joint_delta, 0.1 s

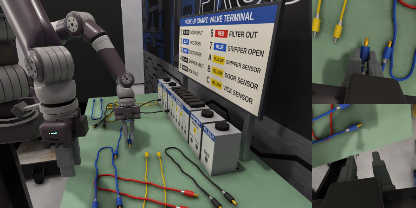R joints 52 6 22 117 0 35 -42, 250 -432 164, 0 0 -100, -18 -98 0, 30. L joints -37 39 26 80 48 29 -102, 408 -170 58, -3 -42 -91, -99 12 -2, 14. Torso joints 735. Base. Camera 345 -841 448, 23 91 -35, 97 -25 -1

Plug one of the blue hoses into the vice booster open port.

R499500500500500500501500 L535435491560475492573486 B500500500
